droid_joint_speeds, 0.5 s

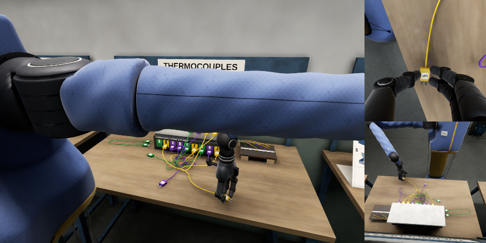R joints 95 83 -119 126 -71 -16 149, 469 -534 53, 2 -4 -100, 94 -33 3, 18, tips 0 -21 175, 15 20 177, -15 19 177. Torso joints 816. Base. Camera -222 -562 667, 88 27 -38, 29 -96 -2

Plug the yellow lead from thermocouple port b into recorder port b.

[0.22, -0.34, 0.11, 0.02, -0.19, 0.25, -0.66, 0.98, 0.000, 0.000, 0.000, 0.000, 0.000, 0.000, 0.000, 0.000, 0.000, 0.000, 0.000, 0.000, 0.000]
